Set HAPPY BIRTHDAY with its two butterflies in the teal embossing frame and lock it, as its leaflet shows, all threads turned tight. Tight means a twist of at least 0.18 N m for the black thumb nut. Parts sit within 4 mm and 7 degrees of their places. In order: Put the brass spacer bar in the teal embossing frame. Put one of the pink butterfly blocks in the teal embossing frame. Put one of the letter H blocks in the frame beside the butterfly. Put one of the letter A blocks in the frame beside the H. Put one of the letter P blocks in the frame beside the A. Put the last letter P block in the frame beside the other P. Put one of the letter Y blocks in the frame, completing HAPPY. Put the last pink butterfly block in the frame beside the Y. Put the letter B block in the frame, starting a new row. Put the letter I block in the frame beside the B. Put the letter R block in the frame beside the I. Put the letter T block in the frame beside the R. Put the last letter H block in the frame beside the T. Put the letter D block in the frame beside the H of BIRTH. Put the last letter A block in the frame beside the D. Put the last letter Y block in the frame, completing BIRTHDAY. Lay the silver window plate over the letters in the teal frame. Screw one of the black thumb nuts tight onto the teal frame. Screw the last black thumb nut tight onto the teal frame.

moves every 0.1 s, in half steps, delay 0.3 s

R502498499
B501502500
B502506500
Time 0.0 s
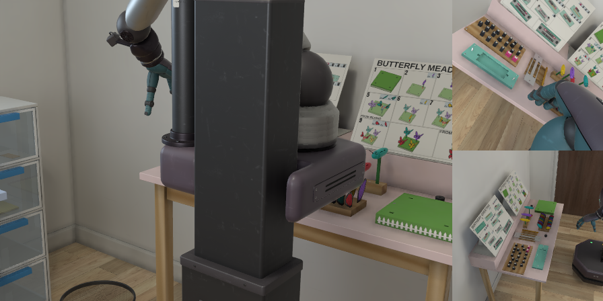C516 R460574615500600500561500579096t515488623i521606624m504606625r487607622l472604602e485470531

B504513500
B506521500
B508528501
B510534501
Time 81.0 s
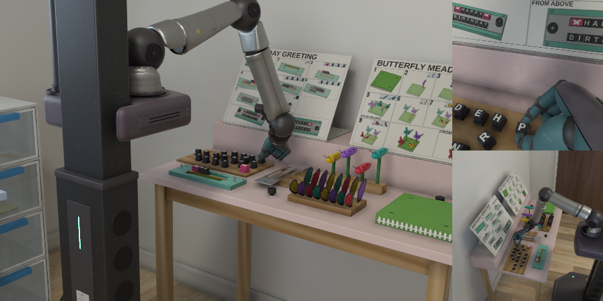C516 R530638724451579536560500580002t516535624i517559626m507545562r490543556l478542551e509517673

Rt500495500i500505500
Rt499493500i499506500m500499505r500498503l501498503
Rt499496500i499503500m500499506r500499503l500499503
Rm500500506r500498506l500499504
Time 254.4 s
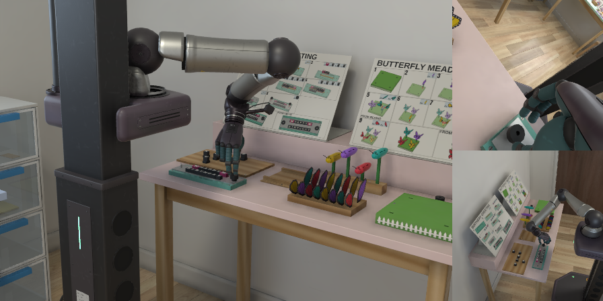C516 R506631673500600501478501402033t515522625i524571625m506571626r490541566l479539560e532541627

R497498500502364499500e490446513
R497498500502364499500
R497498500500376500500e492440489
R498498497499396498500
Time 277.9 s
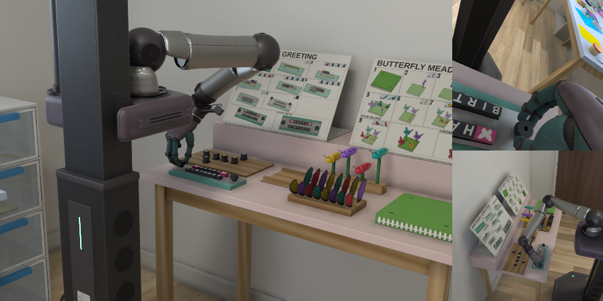C516 R464636705501600500416501445017t516530624i524563625m506563625r490542556l478541551e524543657

R500498497502582503500t501507498i499496499m500497499
R500498497502548503500t500501500i500499500m500499500
R500498497502524503500t500498500i500502500m500502500
Rt501496500i500504500m500503500
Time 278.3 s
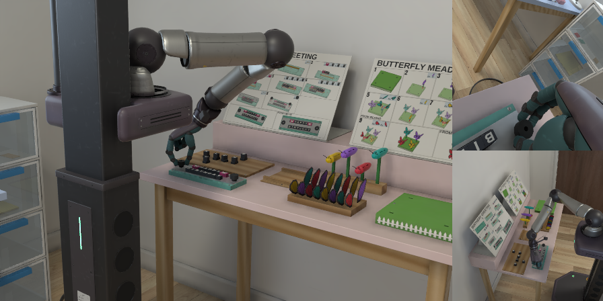C516 R464636705501600500400501508017t516530624i524563625m506563625r490542556l478541551e530538641

Rt501496500i500504500m500504500
Rt501498500i500503500m500503500
R499500498500500500500t500499500i500502500m500502500r500500501l500500501
Rr500500503l500499503
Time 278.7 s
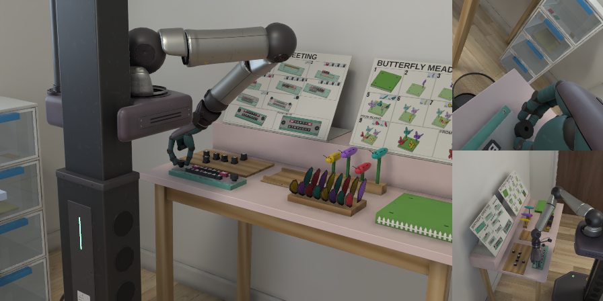C516 R464636705500600501407500536021t515528624i524564625m506564625r490542556l478541551e531534637

Rm500501500r500499504
R500498500500482500500r500498506l501498505
R500498500500460500500t499499500i499500500r500499504l500500503
R500498500500424500500r500500504l500500503
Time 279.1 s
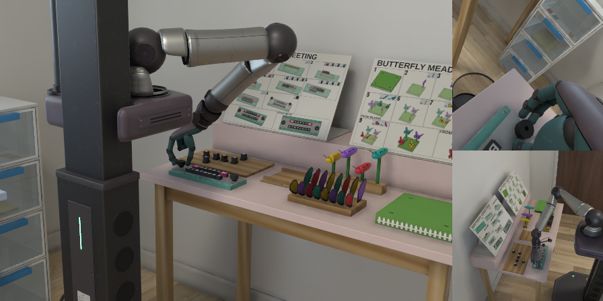C516 R464636705500600501407500536028t516526624i524569625m506568625r490542557l478541552e531534637

R499500498500394497500r500500502l500500502
R497500500500372497500r500500502
R497498500499362498500r500500502l500500501
R498498501499360498500l500500501
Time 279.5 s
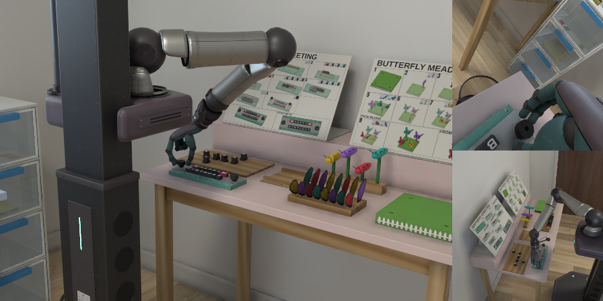C516 R464636705500600501402500518029t515525624i524569625m506569625r490541563l478540557e531539639

R499498498499358498500r500499501
R500498500499358498500
R499498498499358498500l501499501
R498498501499358498500
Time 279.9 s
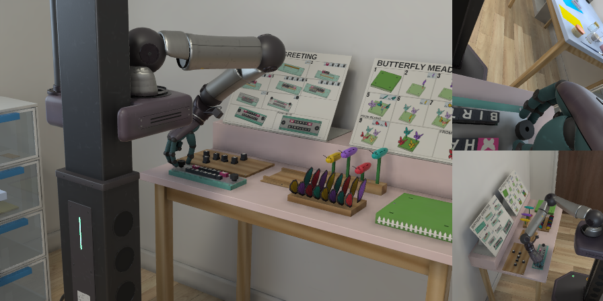C516 R464636705500600501416501446029t515525624i523569625m506569625r490541566l478540558e524543655

R500498500499358496500e432480579
R500498500499358496500
R499498498500358497500
R500498500500360497500
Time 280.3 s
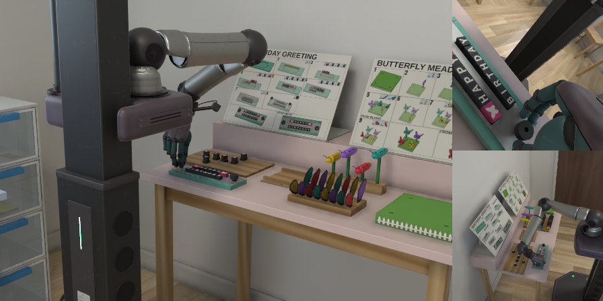C516 R464636705499600501481501402029t515525624i523569625m506569625r490540566l479539560e513541673

R499498498500360497500
R499498498500360497500e465450524
R499498498500358497500
R499498498500360497500
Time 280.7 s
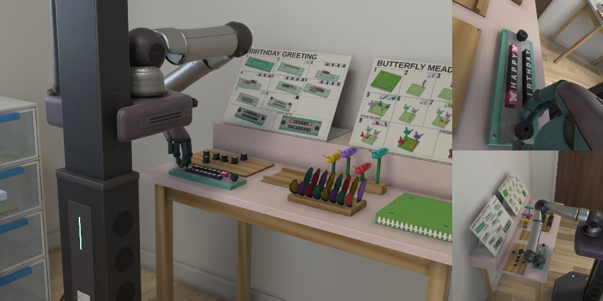C516 R464636705499600501559501419029t515525624i523569625m506569625r490540566l479539560e504536682

R499496498500360497500e494442495
R499496496502360499500
R499498496500360500500
R499498496500360500500e520436463
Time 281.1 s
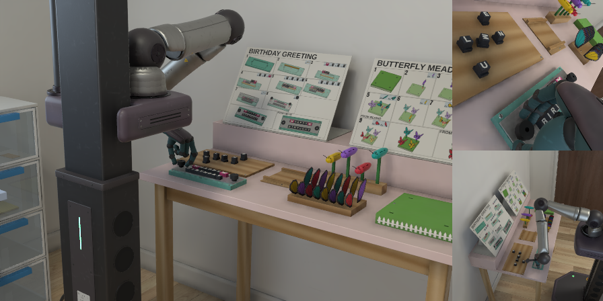C516 R464636706500600501599500487029t515525624i523569625m506569625r490540566l479539560e498527686

R498498497500360500500
R499498496502360499500
R499498496503360500500e549448428
R500498493501360502500
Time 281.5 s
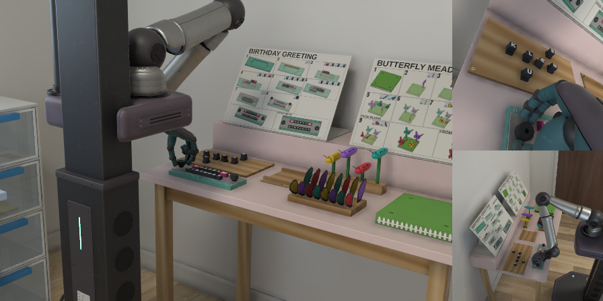C516 R464636706500600501583500555029t515525624i523569625m506569625r490540566l479539560e499517682

R500498493500360500500e572478403
R502498493500364500500
R505500494500368500500
R511502494499372498500
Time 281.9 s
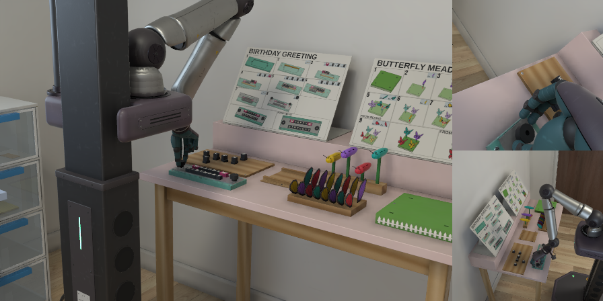C516 R463636706500600501517499598029t515524624i523569625m506569625r490540566l479539560e505507672

R515500496500372497500e599630375
R516498501502372499500e571638411
R510496503501368502500
R504496502500376503500t500505500i500495500m500495500
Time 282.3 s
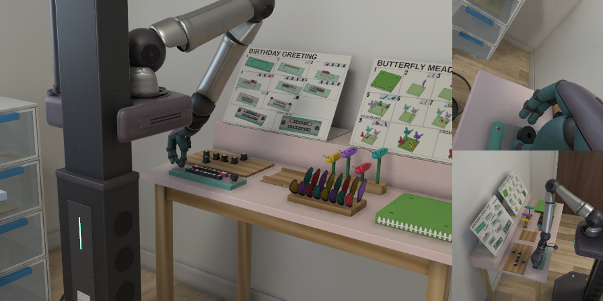C516 R461636705499600500435500576030t516524624i523569625m506569625r490540566l479539560e520512654

R502496503500394503500
R500496503498424501500t500504500i500495500m500495500
Rt500504500i500495500m500494500
Rt500499500i500495500m500499500
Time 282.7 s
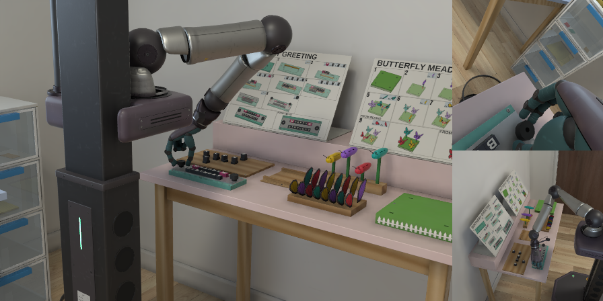C516 R463636705501600501401501511027t515525624i523568626m506568626r490540566l479539560e528531645

R500498500498500501500t499502499i500498499m500499499
R500498500500514500500t499508498i500497499m500497498r500501499l500500499
R500498500500534500500t500513497i499495498m500494498r500500497l500500497
R499498498500564500500t500514497i499494498m500494498l501500497
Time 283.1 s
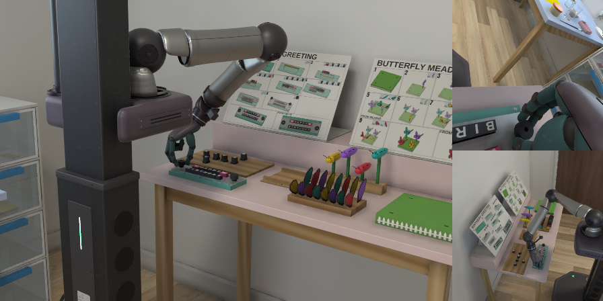C516 R463636705500600501403501478020t516527625i524562626m506563626r490540566l479539560e526535651

R499498498501598502500i499493498m500493498r500500497
R497498500501622502500t500511497i499494499r500500497l501501497
R497498500501632502500t500509498i499496499m499495498
R494500499501632502500t501511497m499494497r500500497l500500498
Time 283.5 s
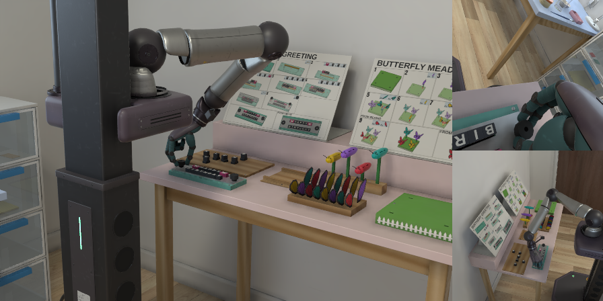C516 R463636705500600500401501488018t516529624i524562625m506563626r490540564l479539558e528534649

R496498501501634502500t502513496i499496498r500500497l500500498
R498498501501636502500t503515496i499496499m500494498l500500498e390402633
R501496502503640500500t505516496r499501498l500501498
R503498500502642499500t505515496
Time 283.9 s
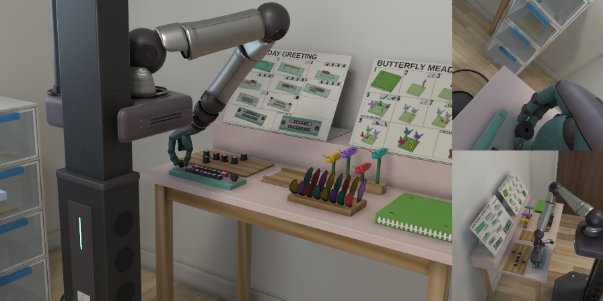C516 R463636705500600500420500560018t514528625i524560625m506562625r491540560l479540554e525519647

R503498500500644497500r500501499l500501499e420520603
R502500499498644497500t505516496r500501499l500501499
R500500497498644497500e446550578
R499500496498642497500
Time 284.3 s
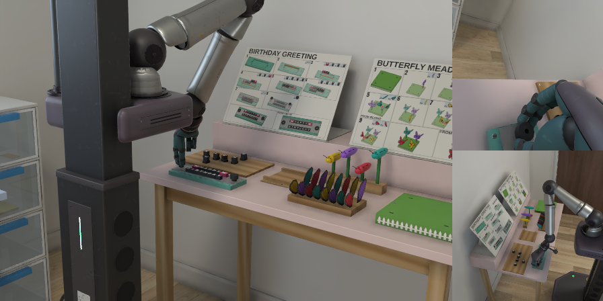C516 R463636706498600501488499599018t514528624i523559625m506561625r490541558l479540552e509507667

R498500497499642498500t503516496r500501499l500501500
R498500497497644500500e479564538
R496500498498644501500
R496500498497644502500
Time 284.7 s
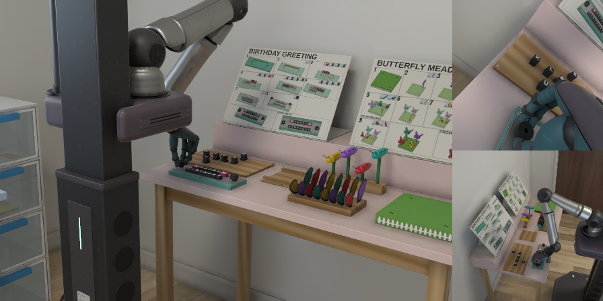C516 R464636706499600502565499576017t516528625i523560625m506561625r490541557l478541551e500514681

R496500498498644501500e508562507
R496500498500646503500
R497500500500646503500
R497500500498646504500
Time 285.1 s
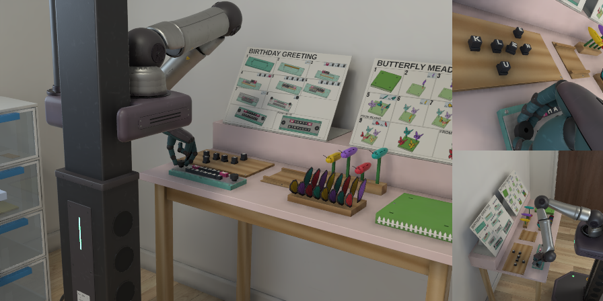C516 R464636705500600502599500514017t516528625i523560625m506561625r490542556l478542551e497524686

R497500500498644504500e548550464
R497500500501644504500
R497500500501644504500
R497500500502646503500
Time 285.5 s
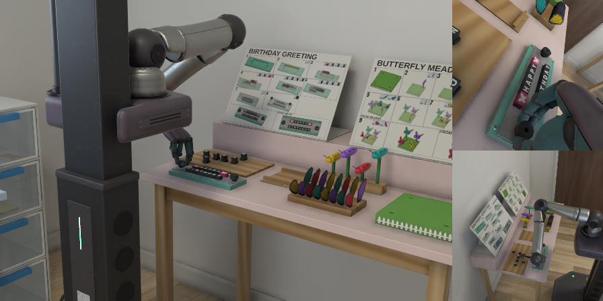C516 R464636705501600501570500429017t516529625i523561626m506562626r490542556l478542551e501532685

R497500500501646504500e573532417
R498500501502646503500
R498500501502646503500
R498500501502646503500t501514496i499495498r499501500
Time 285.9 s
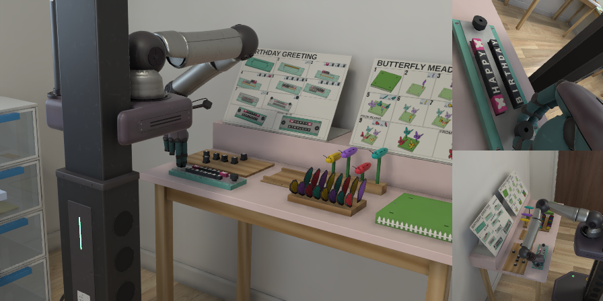C516 R464636705501600501506501400017t516529625i523561626m506562626r490542556l478542551e510539676

R498500501502646503500
R498500501502646503500
R498500501502646503500e547474382
R498500501504640502500
